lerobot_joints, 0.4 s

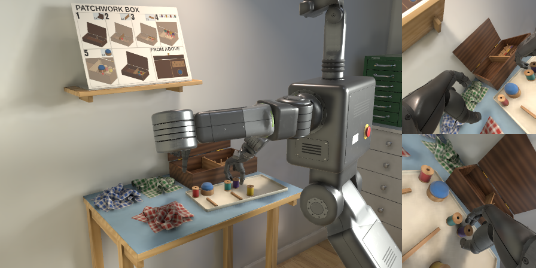R joints 66 25 -97 117 25 -98 95, 387 -60 38, -1 -14 -99, 100 -7 0, 39, tips 15 20 125, 24 74 125, 7 74 125, -10 40 66, -21 39 60. L joints 95 67 -110 122 46 -23 42, 461 177 172, 26 -22 -94, -73 60 -34, 73, tips 15 -2 125, 24 -90 126, 6 -91 125, -10 -40 66, -21 -39 60. Torso joints 321. Base. Camera -393 1082 604, 62 -74 -26, -77 -64 -2
{"right_j1.pos": 65.8, "right_j2.pos": 25.0, "right_j3.pos": -97.2, "right_j4.pos": 117.4, "right_j5.pos": 25.3, "right_j6.pos": -97.9, "right_j7.pos": 95.3, "right_grip.pos": 41, "right_thumb_x.pos": 15.1, "right_thumb_y.pos": 19.8, "right_thumb_z.pos": 124.6, "right_index_x.pos": 23.9, "right_index_y.pos": 73.8, "right_index_z.pos": 125.4, "right_middle_x.pos": 6.6, "right_middle_y.pos": 74.2, "right_middle_z.pos": 125.0, "right_ring_x.pos": -10.0, "right_ring_y.pos": 40.1, "right_ring_z.pos": 66.4, "right_little_x.pos": -21.2, "right_little_y.pos": 39.0, "right_little_z.pos": 59.7, "left_j1.pos": 94.7, "left_j2.pos": 67.5, "left_j3.pos": -110.4, "left_j4.pos": 121.6, "left_j5.pos": 46.0, "left_j6.pos": -22.8, "left_j7.pos": 42.4, "left_grip.pos": 76, "left_thumb_x.pos": 15.4, "left_thumb_y.pos": -2.4, "left_thumb_z.pos": 124.5, "left_index_x.pos": 23.8, "left_index_y.pos": -90.4, "left_index_z.pos": 125.7, "left_middle_x.pos": 6.4, "left_middle_y.pos": -90.9, "left_middle_z.pos": 125.3, "left_ring_x.pos": -9.8, "left_ring_y.pos": -40.0, "left_ring_z.pos": 66.0, "left_little_x.pos": -21.1, "left_little_y.pos": -38.7, "left_little_z.pos": 59.8, "t1.pos": 320.8, "forward.pos": 0.0, "left.pos": 0.0, "turn_left.pos": 0.0}

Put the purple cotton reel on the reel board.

{"right_j1.pos": 65.8, "right_j2.pos": 25.0, "right_j3.pos": -97.2, "right_j4.pos": 117.4, "right_j5.pos": 25.3, "right_j6.pos": -97.9, "right_j7.pos": 95.3, "right_grip.pos": 24, "right_thumb_x.pos": 15.1, "right_thumb_y.pos": 28.7, "right_thumb_z.pos": 124.6, "right_index_x.pos": 23.9, "right_index_y.pos": 65.3, "right_index_z.pos": 125.4, "right_middle_x.pos": 6.6, "right_middle_y.pos": 65.6, "right_middle_z.pos": 125.0, "right_ring_x.pos": -10.1, "right_ring_y.pos": 39.6, "right_ring_z.pos": 66.0, "right_little_x.pos": -21.2, "right_little_y.pos": 39.0, "right_little_z.pos": 59.9, "left_j1.pos": 94.7, "left_j2.pos": 67.5, "left_j3.pos": -110.3, "left_j4.pos": 121.6, "left_j5.pos": 46.0, "left_j6.pos": -22.8, "left_j7.pos": 42.4, "left_grip.pos": 76, "left_thumb_x.pos": 15.5, "left_thumb_y.pos": -2.5, "left_thumb_z.pos": 124.4, "left_index_x.pos": 23.7, "left_index_y.pos": -90.6, "left_index_z.pos": 125.7, "left_middle_x.pos": 6.4, "left_middle_y.pos": -91.3, "left_middle_z.pos": 125.3, "left_ring_x.pos": -9.8, "left_ring_y.pos": -39.9, "left_ring_z.pos": 66.0, "left_little_x.pos": -20.8, "left_little_y.pos": -38.7, "left_little_z.pos": 59.8, "t1.pos": 320.8, "forward.pos": 0.1, "left.pos": 0.0, "turn_left.pos": 0.0}
